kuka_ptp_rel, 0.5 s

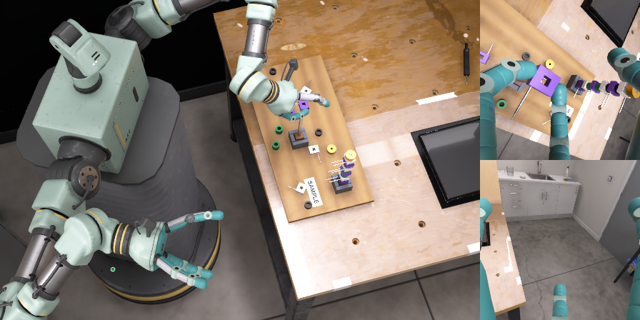R joints 32 95 18 141 -138 75 -31, 420 -372 563, 100 3 -7, 0 -94 -35, 142, tips 0 -82 147, 71 41 147, -71 41 147. L joints 117 27 -117 124 98 -103 -42, 531 167 251, 61 27 -75, 77 3 63, 55, tips 0 62 147, 31 -18 145, -6 -5 147. Torso joints 429. Camera 583 -677 1749, -12 40 -91, 97 23 -2

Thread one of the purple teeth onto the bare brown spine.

L: PTP_REL {A1 -2.70, A2 -0.44, A3 -1.35, A4 0.49, A5 -3.22, A6 0.00, A7 2.28}
L: GRIP(39.6)
